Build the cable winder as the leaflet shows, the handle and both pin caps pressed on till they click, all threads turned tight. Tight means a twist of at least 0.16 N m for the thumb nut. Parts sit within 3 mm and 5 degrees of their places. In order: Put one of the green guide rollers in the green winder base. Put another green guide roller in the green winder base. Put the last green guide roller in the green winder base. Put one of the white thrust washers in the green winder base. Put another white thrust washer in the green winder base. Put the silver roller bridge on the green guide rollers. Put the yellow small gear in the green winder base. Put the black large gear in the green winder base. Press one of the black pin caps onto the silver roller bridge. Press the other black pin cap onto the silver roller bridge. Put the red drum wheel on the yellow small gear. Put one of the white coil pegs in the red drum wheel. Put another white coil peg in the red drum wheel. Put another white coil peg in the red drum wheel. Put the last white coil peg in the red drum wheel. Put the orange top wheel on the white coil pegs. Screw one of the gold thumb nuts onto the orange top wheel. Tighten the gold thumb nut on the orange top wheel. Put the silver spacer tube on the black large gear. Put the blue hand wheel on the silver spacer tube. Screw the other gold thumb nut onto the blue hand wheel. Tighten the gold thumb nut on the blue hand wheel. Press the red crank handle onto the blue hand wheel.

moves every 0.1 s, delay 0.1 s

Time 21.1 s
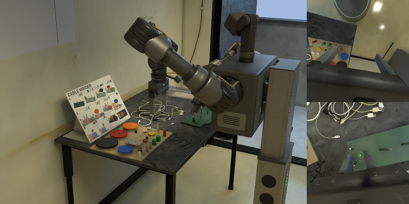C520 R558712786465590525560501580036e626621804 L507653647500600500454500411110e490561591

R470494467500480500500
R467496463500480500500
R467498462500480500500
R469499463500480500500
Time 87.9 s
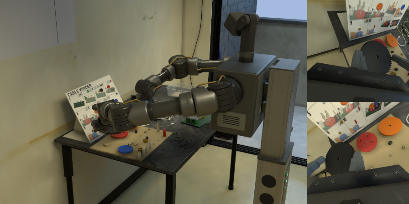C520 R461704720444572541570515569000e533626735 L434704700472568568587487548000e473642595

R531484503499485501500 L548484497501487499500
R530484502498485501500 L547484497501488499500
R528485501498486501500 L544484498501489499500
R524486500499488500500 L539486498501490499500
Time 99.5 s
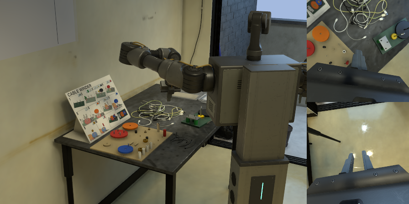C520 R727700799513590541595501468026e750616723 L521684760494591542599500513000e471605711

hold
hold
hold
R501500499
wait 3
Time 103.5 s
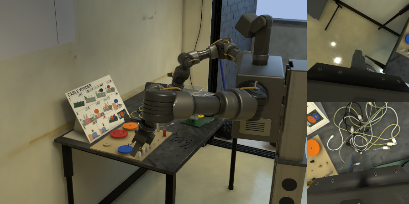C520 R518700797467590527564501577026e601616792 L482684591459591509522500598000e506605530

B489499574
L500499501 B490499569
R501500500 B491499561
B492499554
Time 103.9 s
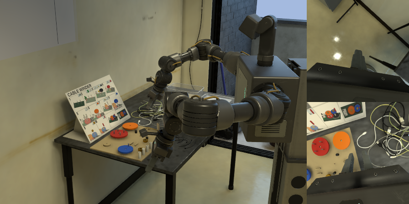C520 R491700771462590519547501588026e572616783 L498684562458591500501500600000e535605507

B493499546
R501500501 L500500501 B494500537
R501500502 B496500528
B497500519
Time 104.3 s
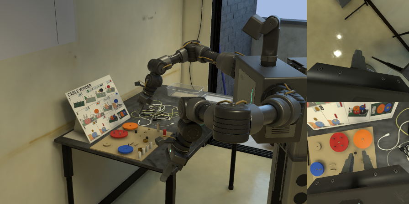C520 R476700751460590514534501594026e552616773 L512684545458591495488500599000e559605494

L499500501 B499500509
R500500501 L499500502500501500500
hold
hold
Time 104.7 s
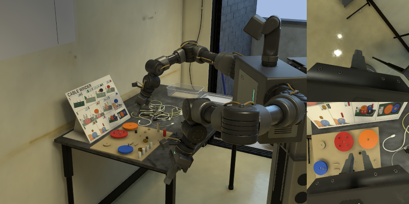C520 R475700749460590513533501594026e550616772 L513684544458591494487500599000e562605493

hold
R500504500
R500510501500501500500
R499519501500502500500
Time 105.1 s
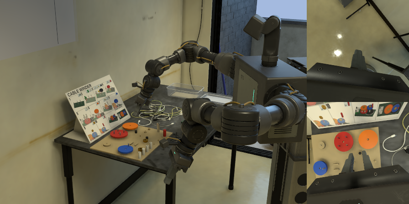C520 R475701749459590513533501594026e550616772 L513684544458591494487500599000e562605493

R499525501500503500500
R499528501
R500528501
R500528500
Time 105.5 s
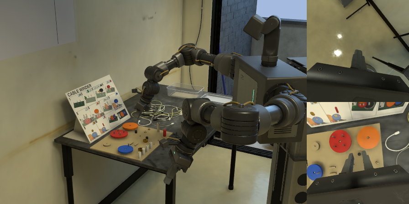C520 R474712750460591515536501593026e548621770 L513684544458591494487500599000e562605493

R500527500
R500522500
R500515500
R500507500500500500500
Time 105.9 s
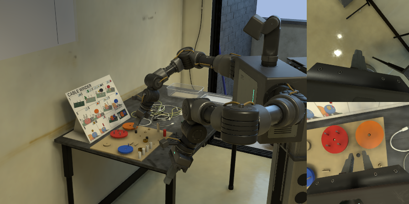C520 R474721750460591515536501593026e546625769 L513684544458591494487500599000e562605493

R501503500
hold
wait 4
R499499499
hold
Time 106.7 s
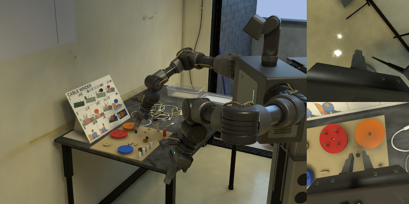C520 R474722750460591515536501593026e546625769 L513684544458591494487500599000e562605493

hold
hold
R500505499
R499510498
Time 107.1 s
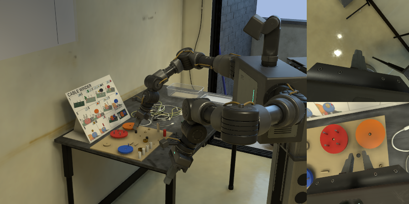C520 R474722750460591515536501593026e546626768 L513684544458591494487500599000e562605493

R499514499
R500513500
R500509500
R501505500
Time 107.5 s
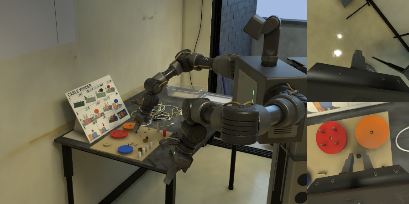C520 R474727749460591515536501593026e545628767 L513684544458591494487500599000e562605493

hold
hold
hold
R500500500500500500474
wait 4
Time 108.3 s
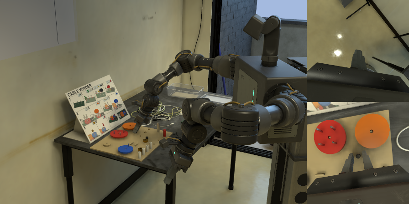C520 R474727749460591515536501593026e544628767 L513684544458591494487500599000e562605493

hold
hold
hold
R500496499
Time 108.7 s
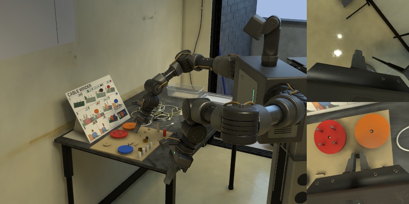C520 R474727749460591515536501593013e544628767 L513684544458591494487500599000e562605493

R500490499e499491500
R505481502e506487506
R515474505500499500500
R529472510
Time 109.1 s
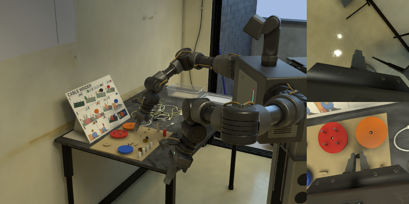C520 R475723750460591515536500593013e545626768 L513684544459591494487500599000e562605493

R543474514500498500500
R553479518500498499500
R557483518500497499500
R558487518500497500500
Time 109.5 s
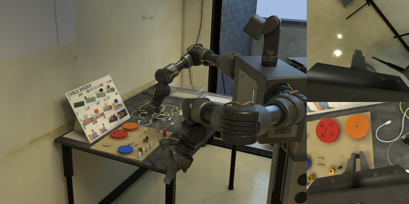C520 R492713755460591514533500594013e560622778 L513684544458591494487500599000e562605493

R558490518500497500500
R559493519
R559495519500498499500
R559496519500498500500e575509507
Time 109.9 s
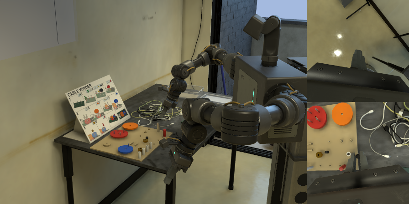C520 R514709763459590512530500595013e585623787 L513684544458591494487500599000e562605493

R560498519500497500500e579511501
R559499519e579511495
R559499519500498500500e575507487
R558499518500498500500e574505482
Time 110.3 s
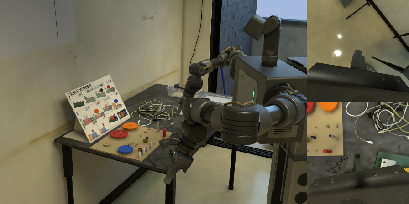C520 R540708771459590511527500596013e623627787 L513683544458591494487500599000e562605493

R557499518500498500500e572504477
R551502516500498500500e561505475
R539506513500498500500
R524510508
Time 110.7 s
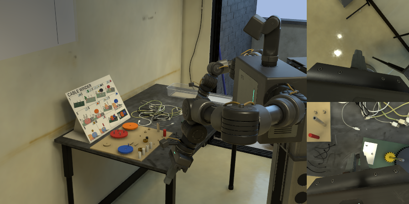C520 R558708777458590510524500597013e643628781 L513683544458591494487500599000e562605493

R510511504
R503508501500500499500
R500504500
hold
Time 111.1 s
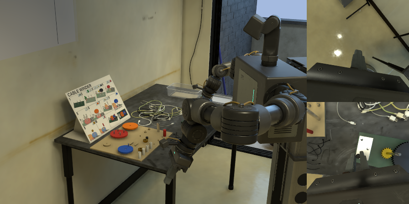C520 R562712779459591510523500597013e650630778 L513684544459591494487500599000e562605493

hold
hold
hold
R499502500
R498504499
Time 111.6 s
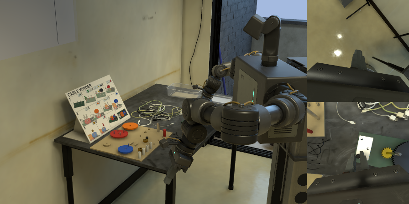C520 R562712779459591510523500597013e649630778 L513684544458591494487500599000e562605493

R499506499
R500507500
R500508500
R500509500
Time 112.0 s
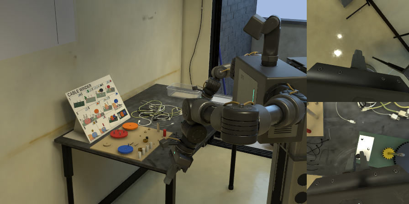C520 R562715779459591510523500597013e649631778 L513684544458591494487500599000e562605493

R500510500
R500511500e501511498
R500508500e501510498
Re500505500
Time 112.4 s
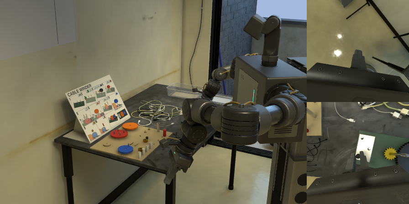C520 R562717778458590511524500597013e649634777 L513684543458591495487500599000e562605493

R501505500
R500501500
R500498500
R500495500
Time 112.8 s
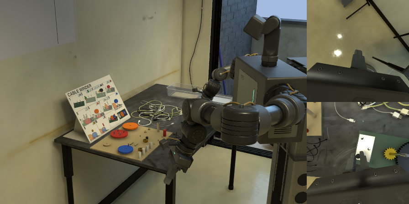C520 R562717779459591510523500597013e649633777 L513684544458591494487500599000e562606493

hold
hold
hold
R500495500500500501510
R500495500500500501508
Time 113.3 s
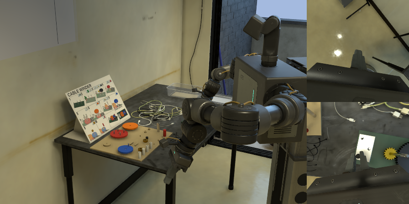C520 R562717779459591509523500597013e648632778 L513683544458591494487500599000e562605493

hold
hold
R501497499
R500491500
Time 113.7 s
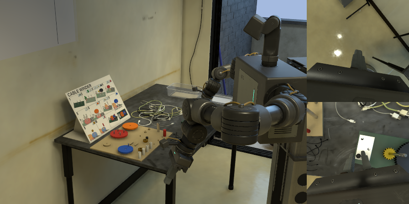C520 R562716778459591509523500597021e649632778 L513684544458591494487500599000e562605493

R496485497500497500500
R489483492500492500500
R476486483500488500505e478494512
R461492475500485500500e460499518
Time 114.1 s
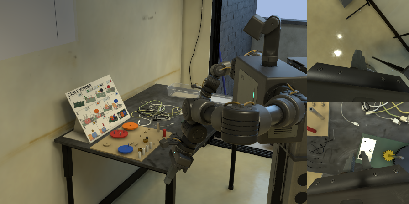C520 R559710776458591507517501599021e648629779 L513684544458591494487500599000e562605493

R451498469500483500500e446501521
R449501466500481500500e441499520
R449502465500480500500e438498517
R450502465500480500500
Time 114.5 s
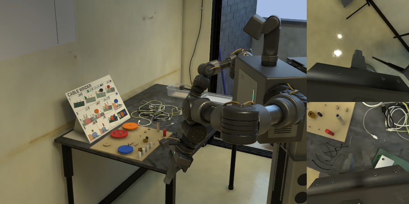C520 R541709764458591497494500600026e629628786 L513684544458591494487500599000e562605493

R448502465500480500500
R449503465500480500500
R451505467500479500500
R453506468500479500500
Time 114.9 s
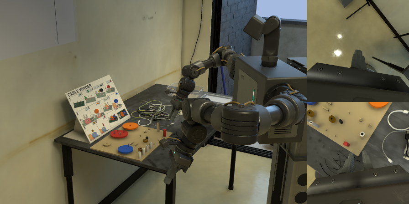C520 R521710751460591486467500594026e602625789 L513684544458591494487500599000e562605493

R455507469499479501500
R458508470499480501500
R458510471500480501500
R456512470500481500500
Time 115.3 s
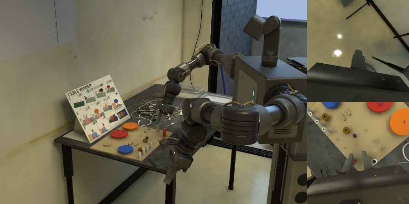C520 R504714738466590475442501581026e578623786 L513684544458591494487500599000e562605493

R462513474500484500500
R473514481500487500500
R486513490500492501500
R495511496
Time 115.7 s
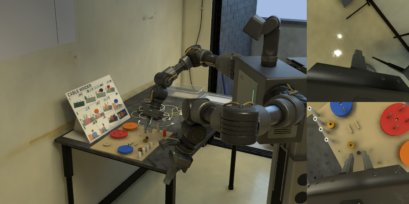C520 R491720729472591468426501567026e557624776 L513684544459591494487500599000e562605493

R500507500
R500503501500500500500
hold
R500500500
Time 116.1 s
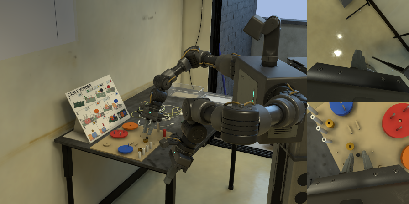C520 R490722729472590467425501566026e556625776 L513684544458591494487500599000e562605493

hold
hold
hold
R500505499
R500510498501501500500
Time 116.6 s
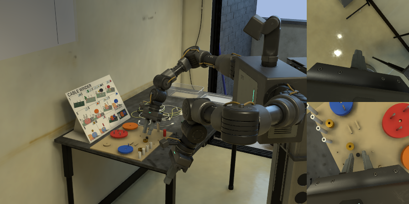C520 R490722729472590468425501566026e556625776 L513684544458591494487500599000e562605493

R501513498
R500513498
R500509499
R500505500
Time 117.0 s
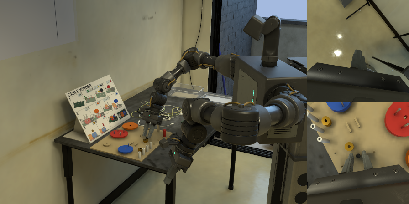C520 R490727728472591469426500567026e555626775 L513684544458591494487500599000e562605493

hold
R500500500
hold
R500500500500500500474
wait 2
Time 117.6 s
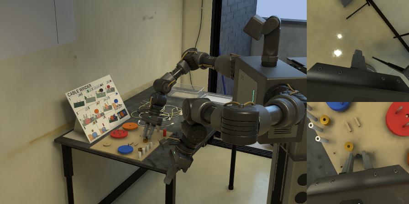C520 R490727728472591469426500567026e554627774 L513684544458591494487500599000e562605493

hold
hold
hold
R500497500
R501491500
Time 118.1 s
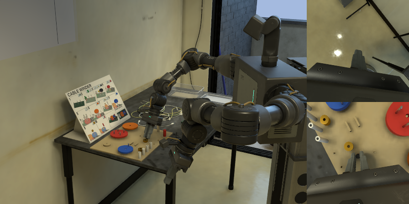C520 R490727728472591469426500567013e554627774 L513684544458591494487500599000e562606493

R501485501500501500500
R503481503500504500500
R508480508500509500500
R516482515500515500500
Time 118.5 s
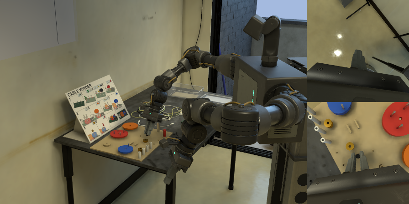C520 R492720729470591470430500571013e558624777 L513684544458591494487500599000e562605493

R523485522500519500500
R529486528500520500500
R530488529500519500500
R527490526500519500500
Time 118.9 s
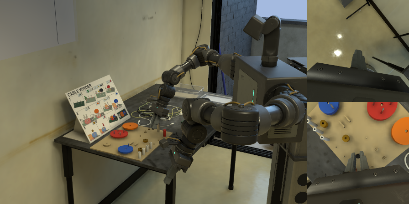C520 R502715739463591479450500587013e574623784 L513684544458591494487500599000e562606493

R523492523500520500500
R523493522500520500500
R524495524500520499500
R525495525500520500500
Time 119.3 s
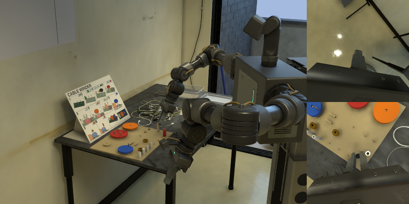C520 R511712749459591489475500597013e587623787 L513684544459591494487500599000e562606493

R527495525500520500500
R528496526500519500500
R529497527500519500500e536505501
R530497528500520500500
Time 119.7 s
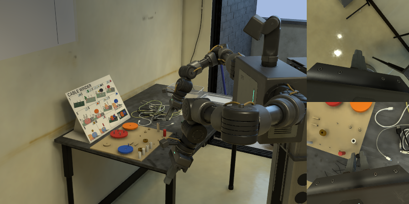C520 R520711758457590499498500600013e596623789 L513684544458591494487500599000e562606493

R531498529500520500500
R532499529500520499500
R531499529500520499500
R529499527500520500500
